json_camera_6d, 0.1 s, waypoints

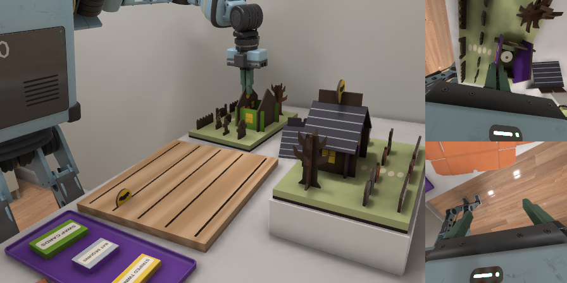R -637 53 407, 5 92 40, -67 33 -67, 110. L 104 -155 1132, 5 92 40, 81 20 -56, 4. Base. Camera 1235, -5 -92 -40
{"right": {"position": [-0.637, 0.053, 0.407], "rotation": [0.741, 0.232, -0.631, -0.670, 0.325, -0.667], "gripper": 0.110}, "left": {"position": [0.104, -0.155, 1.132], "rotation": [0.591, -0.347, 0.728, 0.805, 0.200, -0.558], "gripper": 0.004}, "base": [0.000, 0.000, 0.000]}

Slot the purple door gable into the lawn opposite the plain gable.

{"right": {"position": [-0.637, 0.053, 0.407], "rotation": [0.741, 0.232, -0.631, -0.670, 0.325, -0.667], "gripper": 0.110}, "left": {"position": [0.104, -0.142, 1.138], "rotation": [0.600, -0.342, 0.723, 0.798, 0.198, -0.569], "gripper": 0.000}, "base": [0.000, -0.001, 0.000]}
